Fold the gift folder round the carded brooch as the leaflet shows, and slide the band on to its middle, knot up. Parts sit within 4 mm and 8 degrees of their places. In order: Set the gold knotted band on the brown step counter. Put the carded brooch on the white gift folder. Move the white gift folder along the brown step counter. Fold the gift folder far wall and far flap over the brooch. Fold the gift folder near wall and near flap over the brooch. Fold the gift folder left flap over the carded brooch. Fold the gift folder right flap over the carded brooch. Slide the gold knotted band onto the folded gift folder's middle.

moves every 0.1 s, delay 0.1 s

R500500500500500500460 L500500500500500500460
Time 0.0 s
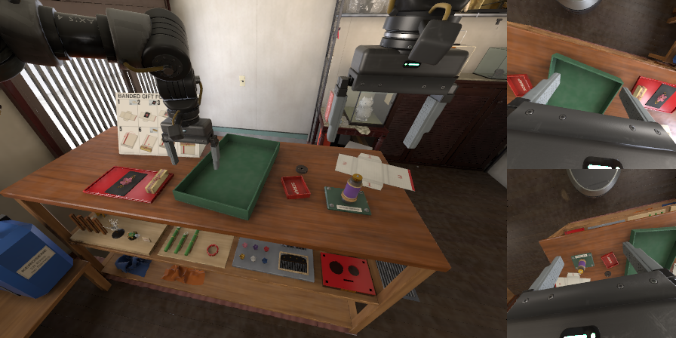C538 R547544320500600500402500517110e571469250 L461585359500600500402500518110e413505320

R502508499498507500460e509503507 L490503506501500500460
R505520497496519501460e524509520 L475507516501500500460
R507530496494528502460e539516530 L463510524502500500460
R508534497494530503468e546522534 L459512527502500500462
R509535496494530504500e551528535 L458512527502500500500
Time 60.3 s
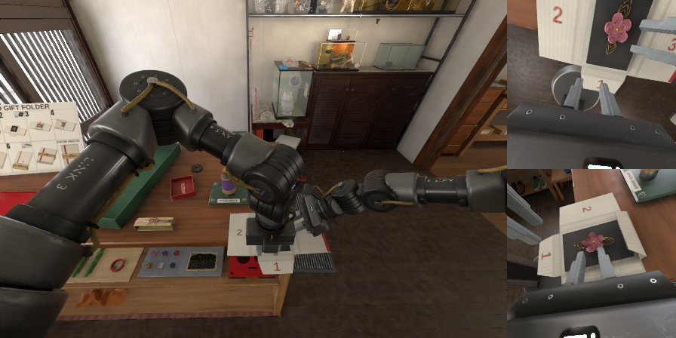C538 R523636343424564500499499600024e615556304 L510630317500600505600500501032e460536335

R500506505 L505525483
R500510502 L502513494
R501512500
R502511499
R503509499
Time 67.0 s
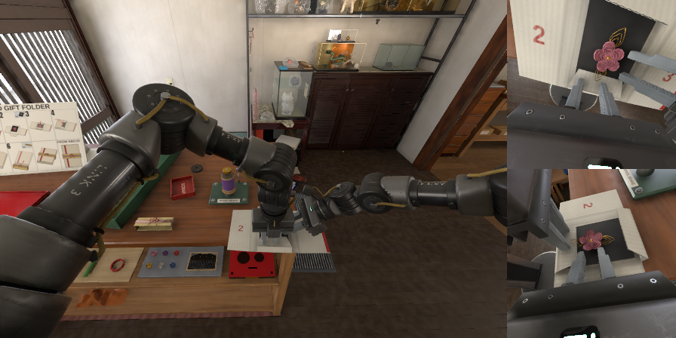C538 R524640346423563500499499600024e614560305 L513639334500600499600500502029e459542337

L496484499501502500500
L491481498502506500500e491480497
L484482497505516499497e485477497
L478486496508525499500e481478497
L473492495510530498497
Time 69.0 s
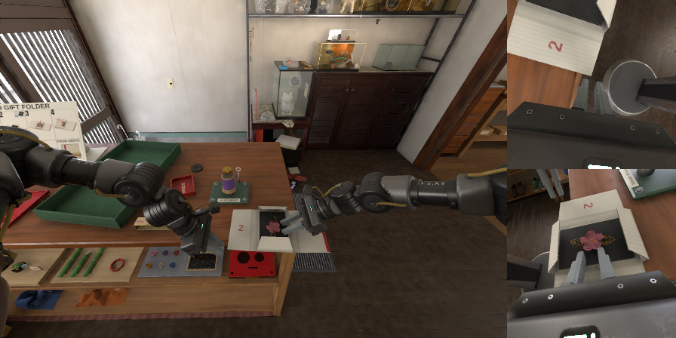C538 R524639346423563500499499600024e615560305 L476640328550586501502500400013e384555326

hold
L500513505500503501500
L502524508500506501500
L507521506
L511508503500502500500
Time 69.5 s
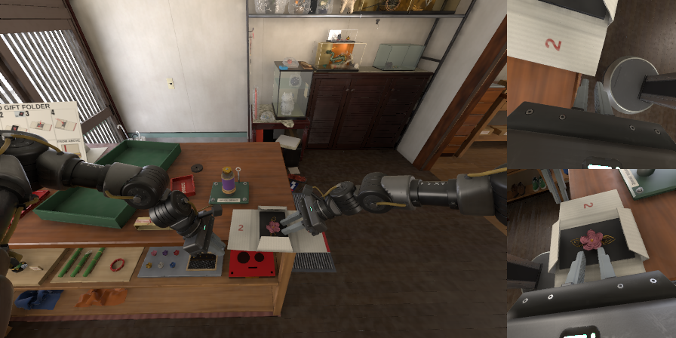C538 R524639346423563500499499600024e614560305 L477645330550587498497500400013e386558327

L509495501
L504487500
L502483500
L503482501
L506481501
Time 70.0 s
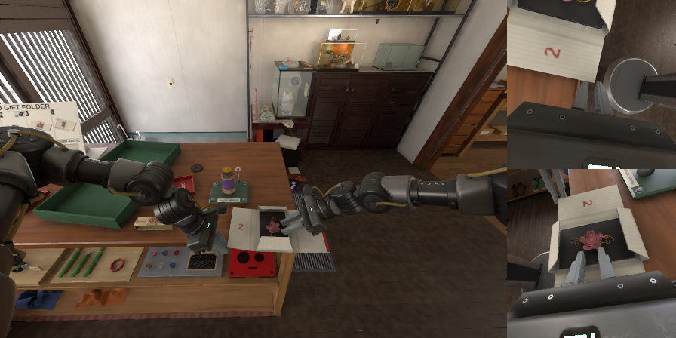C538 R524639346423563500499499600024e615560305 L480641330550587498496500400013e388557328

L509480501e507482503
L513479504
L516479509
L520480515
L524482519
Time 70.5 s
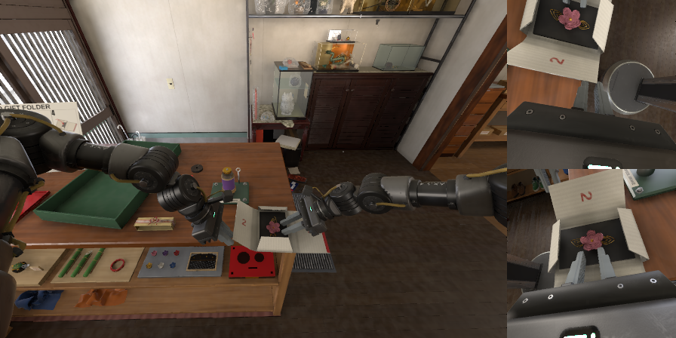C538 R524640346423563500499499600024e614560305 L485631332550587498496500400013e392549330

L529487521
L532491521
L533497521
L531503522
L528508520
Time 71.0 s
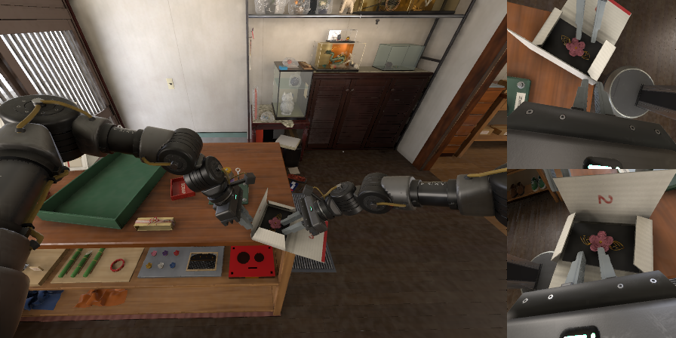C538 R524640346423563500500499600024e614560305 L499626341549587497496499400013e405545335

L524510517e525506508
L520513512500500498500e517510506
L518515510500500495500e508515504
L514517506500499490500
L509518503500499487500
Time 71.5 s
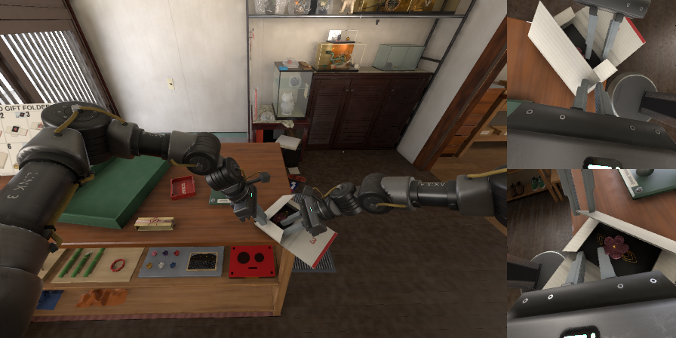C538 R524640346423563501500499600024e614560305 L510631347553585497496500400015e416549339

L504520501499500484500
L503522501498500484500
L502522501498500487500
L500521500498500492500
L495520501498500495500
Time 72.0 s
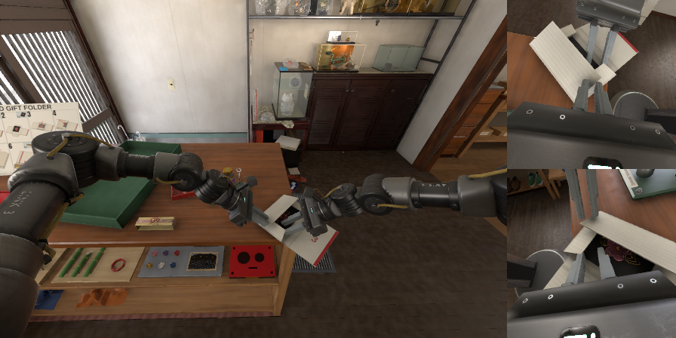C538 R525640347423564503499494600024e615560305 L511633349573568498496502400013e404563337

R500505499493501499500 L490519501497499497500
R507493498493502496500 L490519501
R516481495493502492489
R527476490495502490500 L498506500
R539483481497502490500e521474482
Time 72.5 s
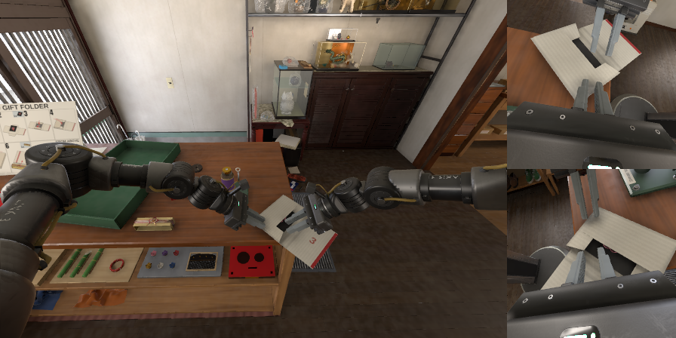C538 R529635344428569501500498600019e616554302 L509636348577563498497500400013e399568332

R545495476498502490500e528483477
R547503476499501490500e530493475
R547509477499501489500e526496477
R545513479499501489500e524501478
R540516483499501490500e518505483
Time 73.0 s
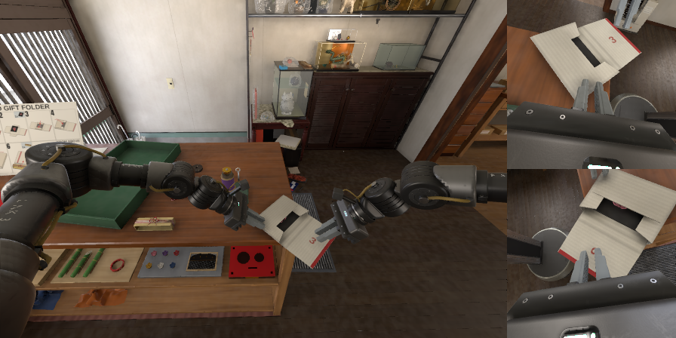C538 R551635333441581502503500600013e629547292 L508636348577564498497500400013e399568333

R533518489499501491500
R520512495499500493500
hold
R500501500500500499500
hold
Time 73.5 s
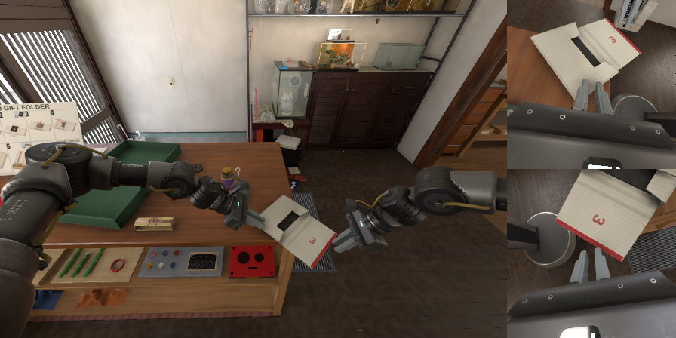C538 R562640329450587502504501600013e634547287 L508636348577564498497500400013e399568333

hold
R501501498489512502517
R501501496479525504500
R501500494473531506500
R500500493473532509500
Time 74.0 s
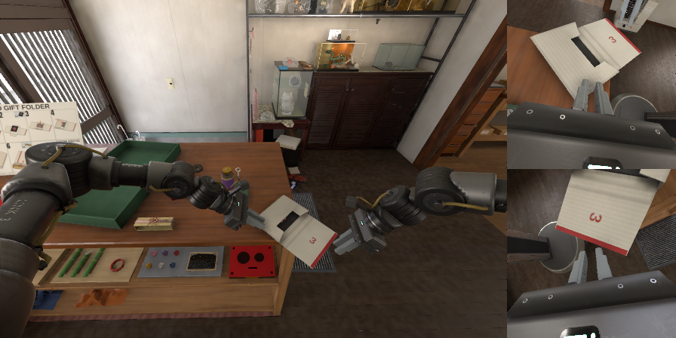C538 R562640328447585497525519595024e635549287 L508636348577564498497500400013e399568333

R500501492475532513500
R499501491476532515500
R498501490478532518500
R496502490480532520500e524533462
R494503491482532523500e523533457
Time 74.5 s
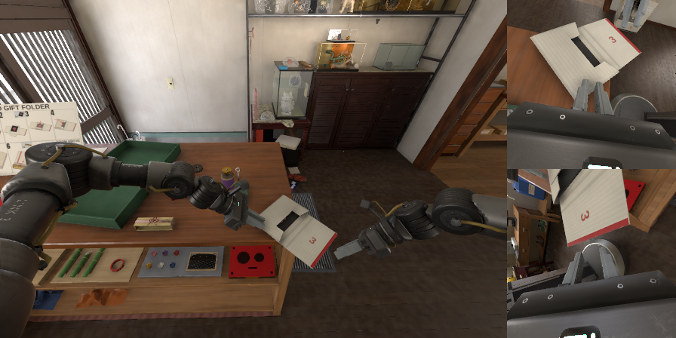C538 R562640323426567500557563553030e643561277 L508636348577564498497500400013e399568333

R493502492485532525500
R493503494488532527500
R493503495491532527500
R493503496495533528500
R493502497498533529500
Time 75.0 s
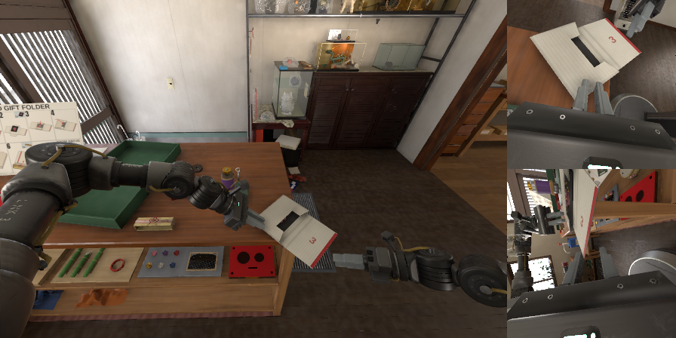C538 R558641320412534533539592508030e651579256 L508636348577564498497500400013e398568333

R494502497501533529500
R494502499503531527500e482555482
R488502507503521518500e480544499
R480501518502510508500
R475500525
